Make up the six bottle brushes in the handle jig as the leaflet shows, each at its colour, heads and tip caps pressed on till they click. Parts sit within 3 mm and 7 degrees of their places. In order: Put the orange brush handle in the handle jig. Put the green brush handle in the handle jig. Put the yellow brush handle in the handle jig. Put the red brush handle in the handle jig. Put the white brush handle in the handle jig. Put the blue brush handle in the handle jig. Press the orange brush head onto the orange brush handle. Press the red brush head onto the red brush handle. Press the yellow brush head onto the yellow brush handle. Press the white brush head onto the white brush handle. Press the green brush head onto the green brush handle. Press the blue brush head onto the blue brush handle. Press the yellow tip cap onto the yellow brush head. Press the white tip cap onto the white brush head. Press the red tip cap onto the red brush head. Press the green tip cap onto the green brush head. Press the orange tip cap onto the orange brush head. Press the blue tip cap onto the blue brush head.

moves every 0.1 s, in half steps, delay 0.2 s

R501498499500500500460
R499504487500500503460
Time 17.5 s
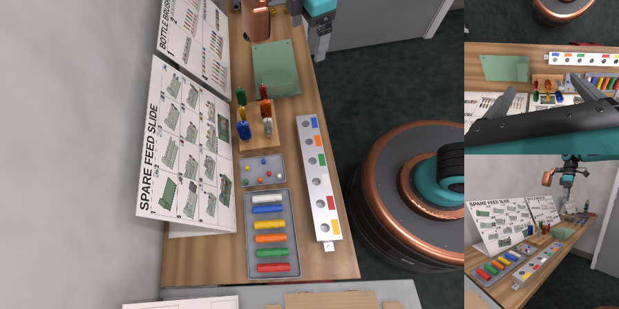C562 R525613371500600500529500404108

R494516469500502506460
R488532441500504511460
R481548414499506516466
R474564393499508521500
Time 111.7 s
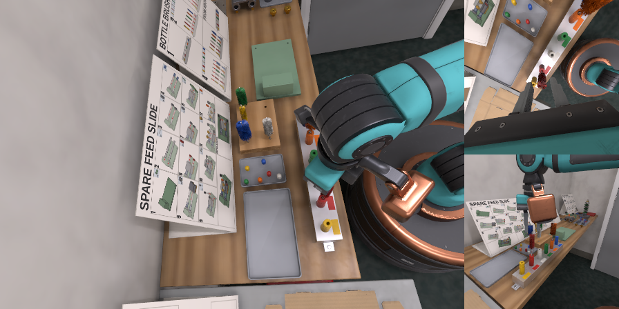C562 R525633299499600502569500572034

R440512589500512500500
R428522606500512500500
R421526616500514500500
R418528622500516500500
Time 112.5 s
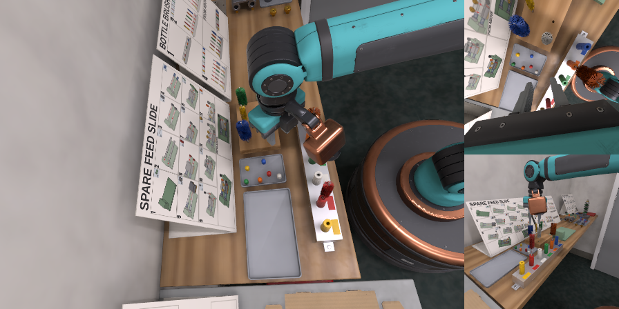C562 R499641335500600500580500560034

R440522589501512501500
R452518571501508501500
R465512552501506501500
R478506534
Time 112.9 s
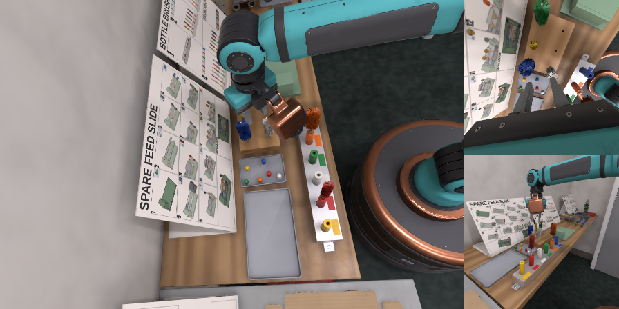C562 R489645350500600500584500555034

hold
R497498506500502500500
hold
hold
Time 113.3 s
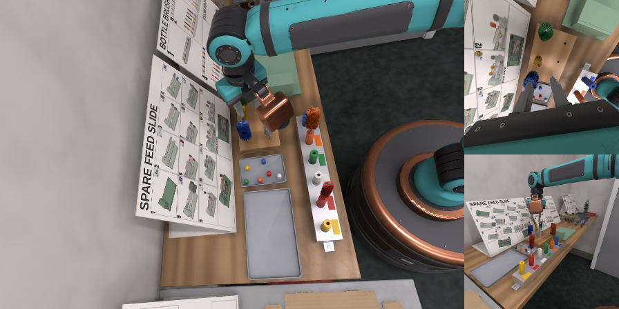C562 R486646353500600500585500553034

R501498499
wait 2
R503498497
R504498496
hold
R503496497
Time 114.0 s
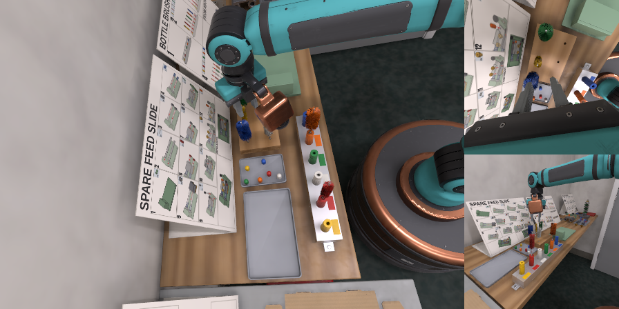C562 R486646353500600500585500553034

hold
hold
hold
R494510511501500501497
R487520524
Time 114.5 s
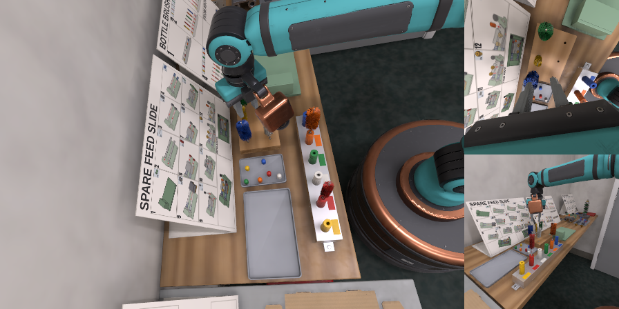C562 R486646353500600500585500553034

R483532531
R485538530500500500500
R489548523
R493558516
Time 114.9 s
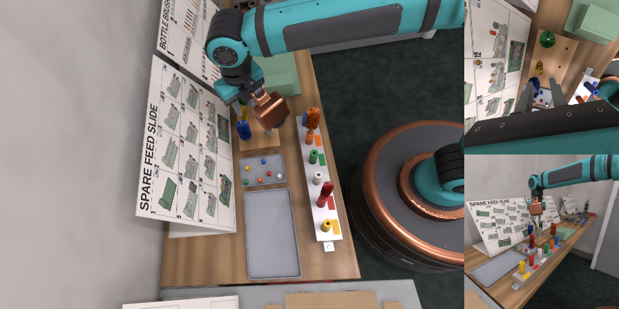C562 R484650357500600500585500553031

R494560511
R497556508
R497544506
R499534504
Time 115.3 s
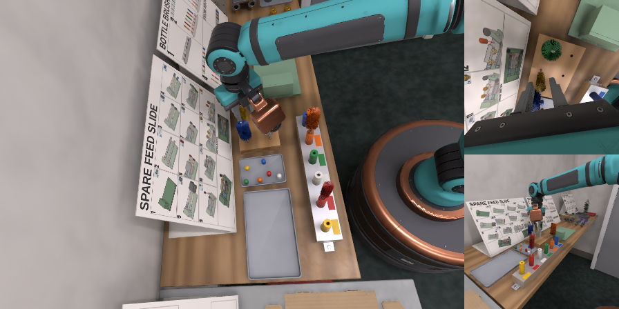C562 R482662360500600500585500553031

R500520503
hold
R501500499
hold
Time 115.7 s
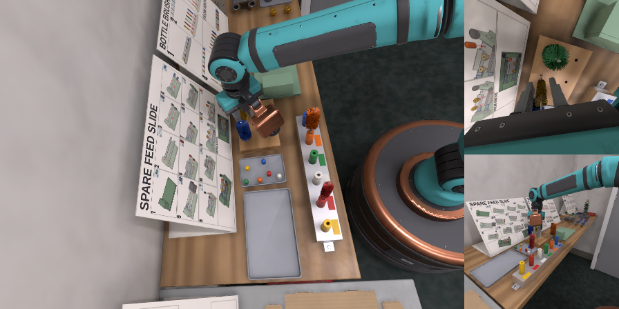C562 R482666361500600500585500553031

hold
R501496499500500500469
hold
hold
hold
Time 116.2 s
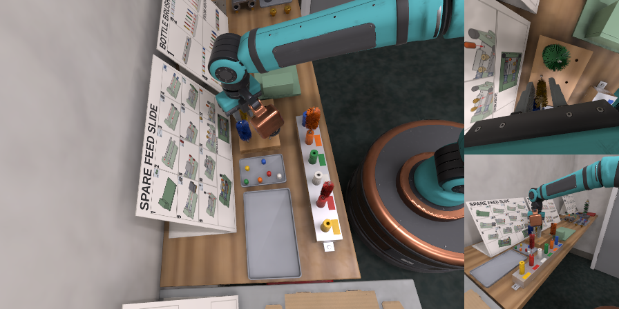C562 R482666360500600500585500553018

R503486500
R503464500
R504440499
R503424497
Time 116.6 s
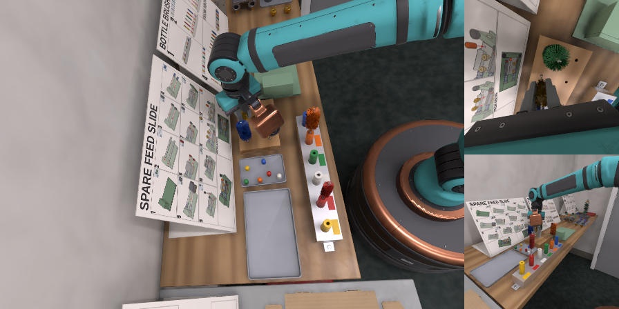C562 R481664361500600500585500553017

R510418493
R517418486503500500500
R531414472506500500500
R542406452507500499500
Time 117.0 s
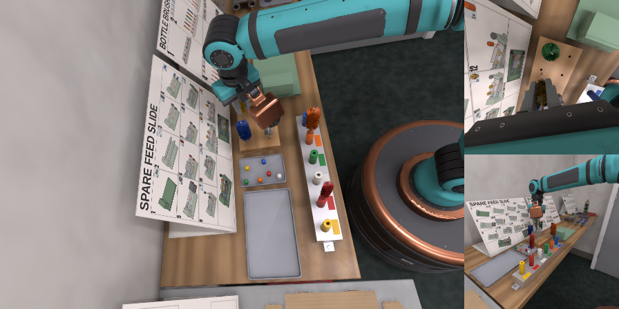C562 R483649359500600501585499553017

R549406428507500499500
R552414402506500500500
R553434381503500503500
R557456365
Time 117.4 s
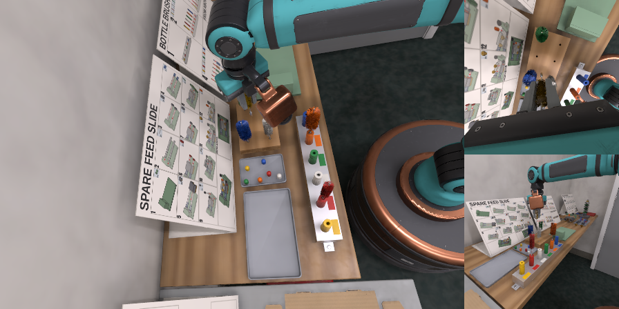C562 R491634347500600505585497553017

R563474354
R567488350496500501500
R572496348
R573502350
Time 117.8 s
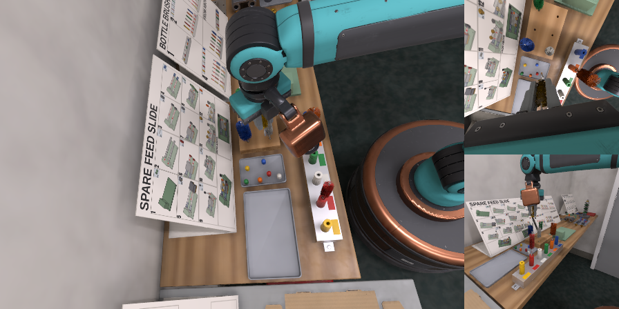C562 R500630326499600505585498553017

R576504353494498500500
R576510358
R574514374493500499500
R569520391
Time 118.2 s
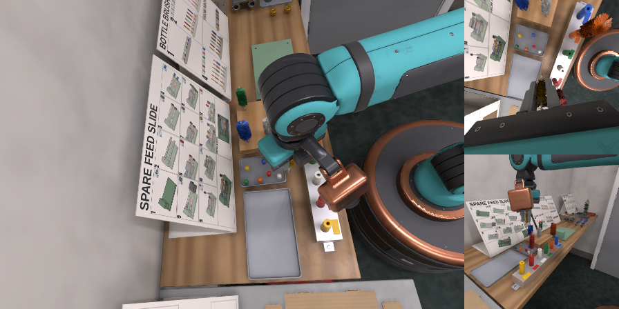C562 R512631301499600504585499553017

R560524413
R551526438496500499500
R542530457
R534534472
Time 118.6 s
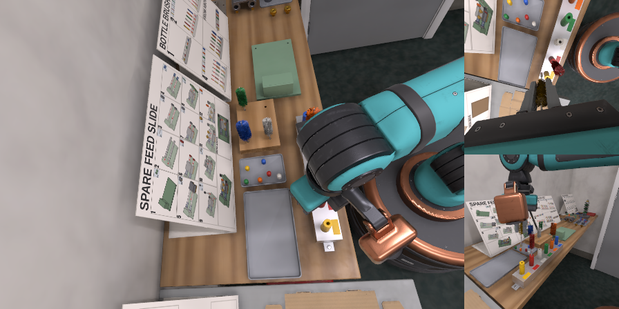C562 R523635285499600502585500553017

R525536480
R517538489
R510532496
hold
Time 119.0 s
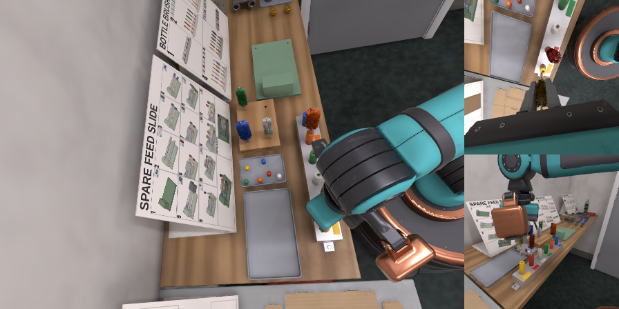C562 R528641280500600501585500553017

R503506500
hold
hold
hold
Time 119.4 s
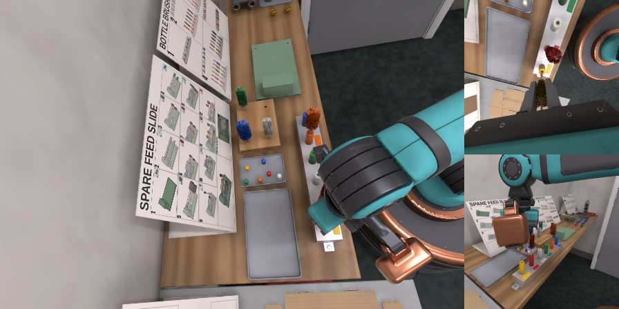C562 R528644280500600501585500553017

hold
R503498503
R501498504
hold
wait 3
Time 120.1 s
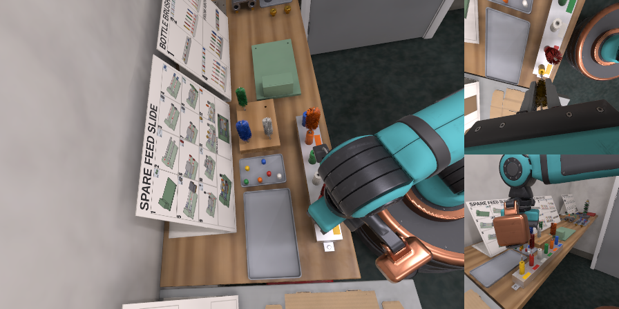C562 R528644281500600501585500553017

R501502501500500497500
R501506501
R501510501
R503510500
R503512500
R501512501
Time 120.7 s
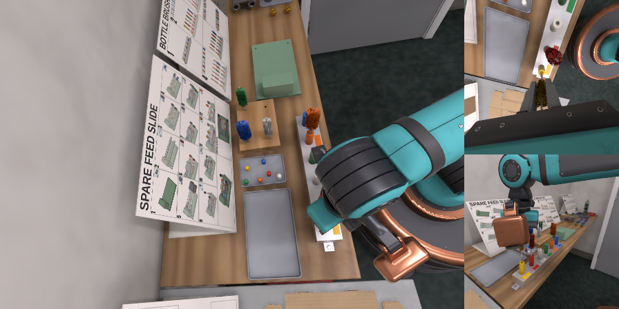C562 R528646281501600501585499553017

R501512501
R501512501
R501514501
R501516501
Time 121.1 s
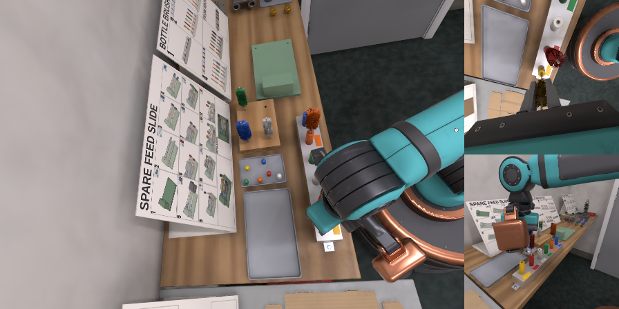C562 R528647281501600501585499553017

R501516501
R501518501
R501520501
R501524501
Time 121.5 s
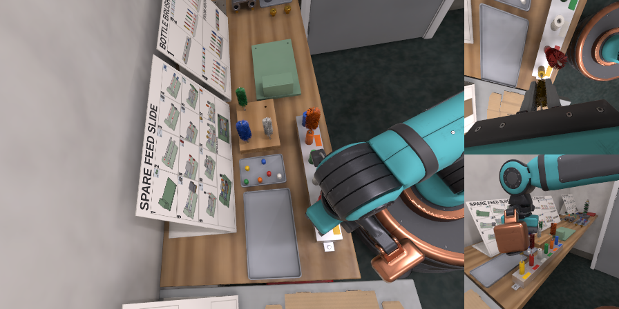C562 R528649281501600501585499553017

R501524501
R503522500
hold
R501498501
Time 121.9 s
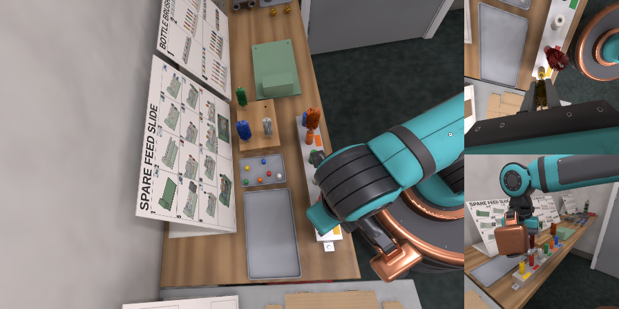C562 R528650281501600500585499553017

hold
hold
hold
hold
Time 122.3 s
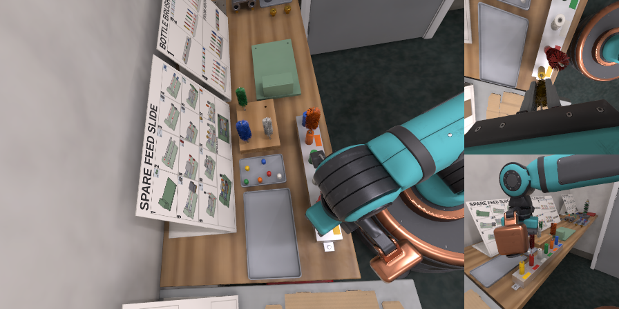C562 R528650281501600501585499553017

hold
R501500501500500500521
hold
hold
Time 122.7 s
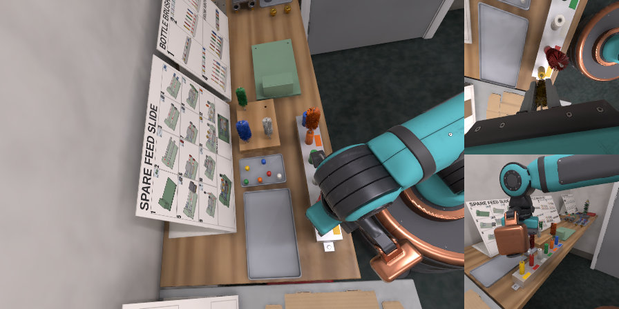C562 R528650281501600501585499553017

hold
R503486500
R503466500
R503442500
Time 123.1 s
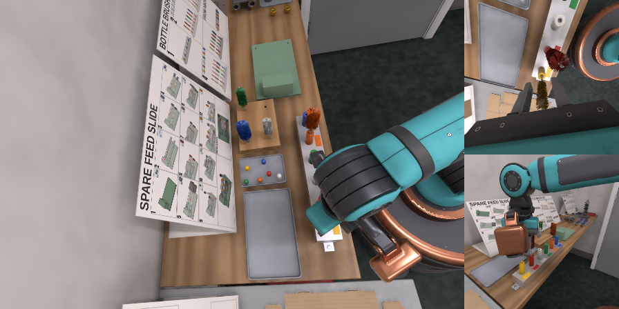C562 R528650281501600501585499553038

R501426501
R500424503
R499430507
R493444518501500499500
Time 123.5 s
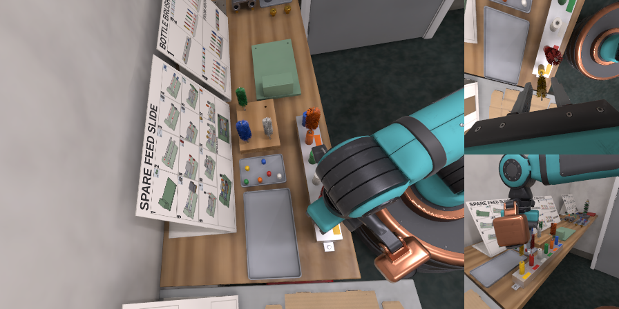C562 R528641281501600500585499553038

R487456533
R478468557
R469476579
R461488605
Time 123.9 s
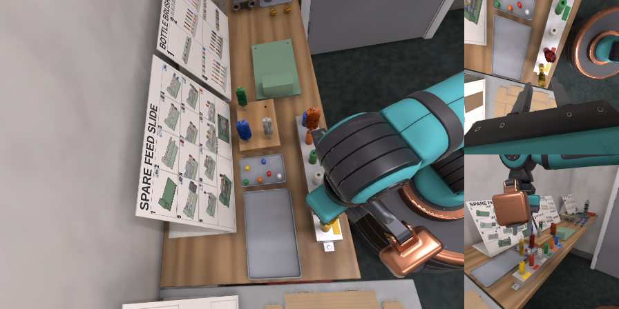C562 R526632284501600501585498553038

R454506623
R448524635
R445540640
R445548637501500501500
